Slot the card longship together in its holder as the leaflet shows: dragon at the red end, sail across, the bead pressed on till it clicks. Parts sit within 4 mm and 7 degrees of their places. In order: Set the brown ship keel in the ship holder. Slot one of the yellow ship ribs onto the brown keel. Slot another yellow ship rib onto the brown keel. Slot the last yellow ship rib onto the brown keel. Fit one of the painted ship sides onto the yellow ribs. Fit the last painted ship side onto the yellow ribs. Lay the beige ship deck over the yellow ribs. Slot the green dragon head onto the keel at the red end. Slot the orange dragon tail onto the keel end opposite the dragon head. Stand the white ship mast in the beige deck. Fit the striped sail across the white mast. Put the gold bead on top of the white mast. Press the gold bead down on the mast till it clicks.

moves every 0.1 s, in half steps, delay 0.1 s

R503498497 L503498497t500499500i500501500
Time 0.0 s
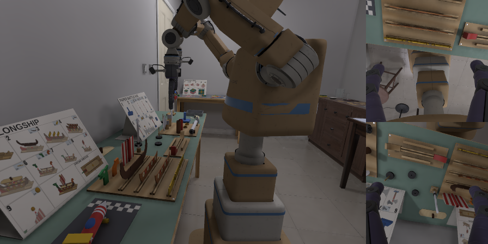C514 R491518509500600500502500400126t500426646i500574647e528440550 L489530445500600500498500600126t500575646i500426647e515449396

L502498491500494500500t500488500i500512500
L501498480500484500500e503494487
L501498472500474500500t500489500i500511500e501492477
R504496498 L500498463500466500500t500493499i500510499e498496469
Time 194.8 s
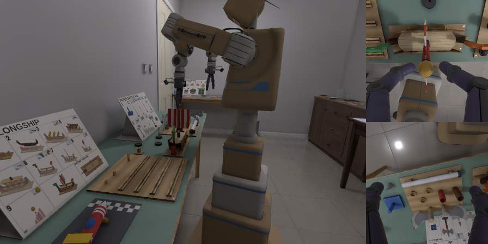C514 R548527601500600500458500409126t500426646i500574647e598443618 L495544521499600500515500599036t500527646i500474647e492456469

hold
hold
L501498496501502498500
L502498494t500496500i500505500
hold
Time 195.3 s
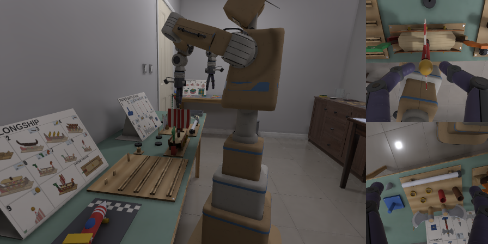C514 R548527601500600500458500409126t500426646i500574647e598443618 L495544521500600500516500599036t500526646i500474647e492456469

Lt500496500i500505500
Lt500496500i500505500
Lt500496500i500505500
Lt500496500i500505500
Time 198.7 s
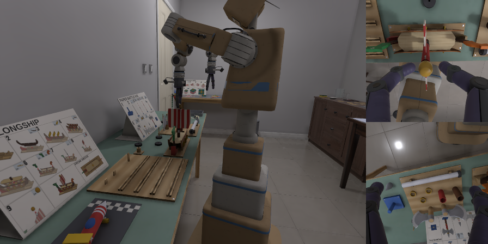C514 R548527601500600500458500409126t500426646i500574647e598443618 L495544521500600500515500599035t500526646i500475646e492456469

hold
hold
hold
hold
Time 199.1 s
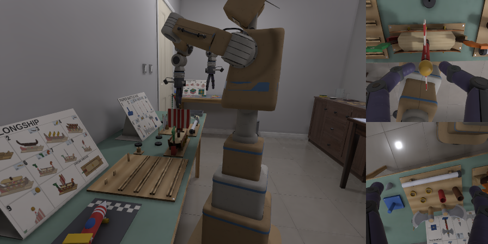C514 R548527601500600500458500409126t500426646i500574647e598443618 L495544521500600500515500599035t500526646i500475646e492456469

hold
hold
hold
hold
L501484496
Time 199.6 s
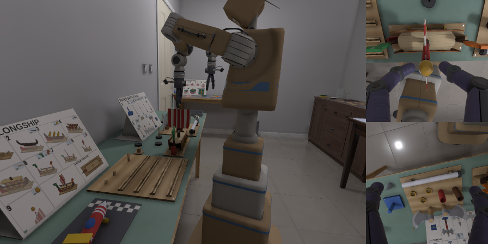C514 R548527601500600500458500409126t500426646i500574647e598443618 L495544521500600500515500599035t500526646i500475646e492456469

L501472496
L501460490e508472494
L499456480e506466484
L492460454e497458461
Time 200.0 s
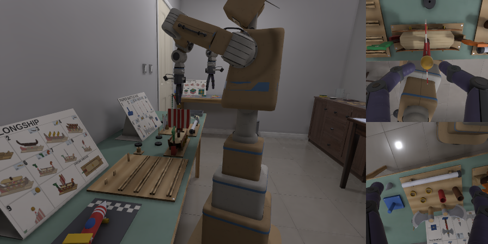C514 R548527601500600500458500409126t500426646i500574647e598443618 L494537519500600500515500599035t500526646i500474646e493451467

L485468426e483462435
L480478404e473474418
L479488399e471486411
L478494397
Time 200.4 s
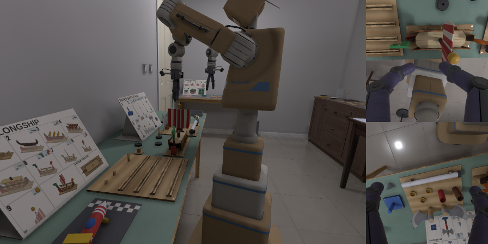C514 R548527601500600500458500409126t500426646i500574647e598443618 L490533502500600501515499599035t500526646i500474646e487444450

L479496399
L482500408
L486500424
L490500444498500499500
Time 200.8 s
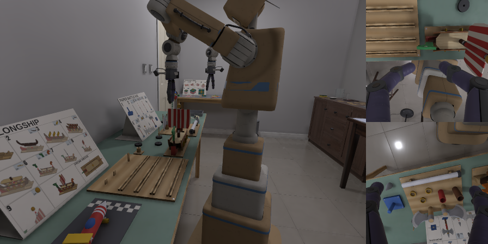C514 R548527601500600500458500409126t500426646i500574647e598444618 L485533484500600501515499599035t500526646i500474646e484444432

L495500466
L497498485
hold
L503498497
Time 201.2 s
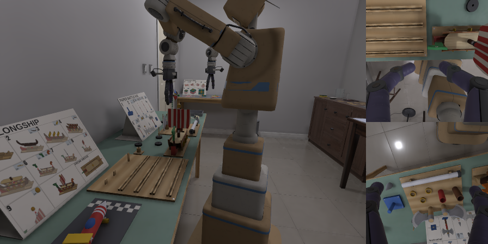C514 R548527601500600500458500409126t500426646i500574647e598443618 L484533479500600500515500599035t500526646i500474646e483445428

hold
hold
L501498498
hold
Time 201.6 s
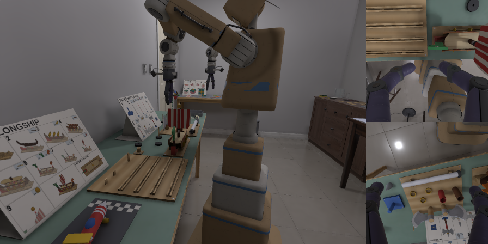C514 R548527601500600500458500409126t500426646i500574647e598443618 L484533479500600500515500599035t500526646i500474646e483445428

hold
hold
hold
hold
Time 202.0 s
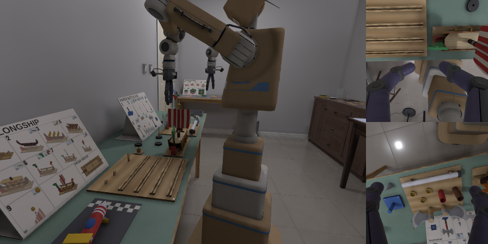C514 R548527601500600500458500409126t500426646i500574647e598443618 L484533479500600500515500599035t500526646i500474646e483445428

done
